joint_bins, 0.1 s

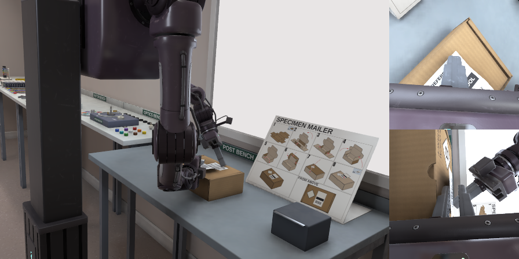R joints -1 6 -59 65 28 23 -74, 433 103 98, 83 55 -7, 6 4 100, 13. L joints 63 33 -102 68 -34 17 78, 530 89 96, 7 -58 -81, -74 -58 35, 0. Torso joints 931. Base. Camera -346 -845 505, 60 77 -22, 79 -61 6

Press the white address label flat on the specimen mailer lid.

124 137 126 145 127 111 125 31 128 128 128 128 128 128 128 0 128 128 128 128
